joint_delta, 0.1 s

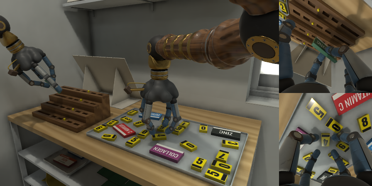R joints 58 44 -98 94 43 -86 61, 612 -233 54, 1 0 -100, 93 -36 0, 58, tips 0 -39 179, 38 0 179, 0 39 179, -38 0 179. L joints 90 32 -100 116 33 -73 -9, 650 281 181, 50 -21 -84, -71 45 -54, 7, tips 0 13 179, 116 0 177, 0 -14 179, -118 0 176. Torso joints 542. Base. Camera -33 -386 377, 91 32 -28, 32 -95 -2

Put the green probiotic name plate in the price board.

R499500500499500500500501t500500500i501500501m500500501r500500500 L502495530452516451543493t500493496i500500500m500510495r500500500 B500500500
